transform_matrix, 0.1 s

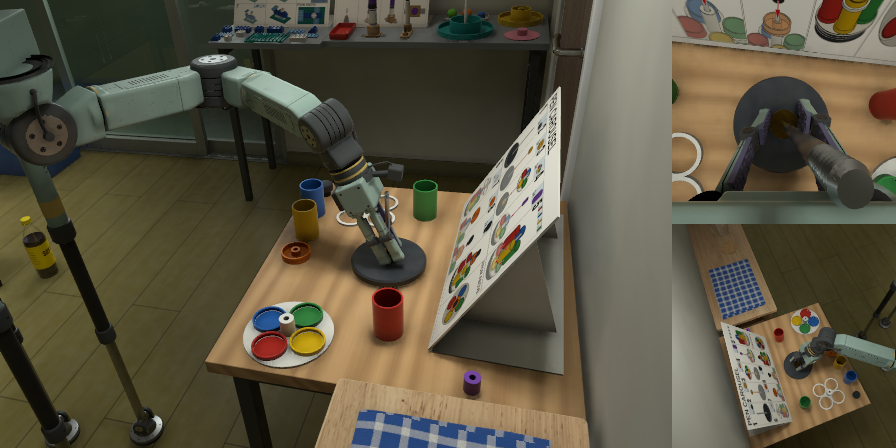R 832 -54 43, 41 -16 -90, -19 -98 8, 34. Camera 822 -896 662, -8 83 -56, 100 5 -7
matrix: 0.889 -0.194 0.414 0.832 -0.139 -0.977 -0.159 -0.054 0.436 0.084 -0.896 0.043; gripper: 0.034

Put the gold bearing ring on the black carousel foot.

matrix: 0.889 -0.194 0.414 0.832 -0.140 -0.977 -0.159 -0.054 0.435 0.083 -0.896 0.043; gripper: 0.025
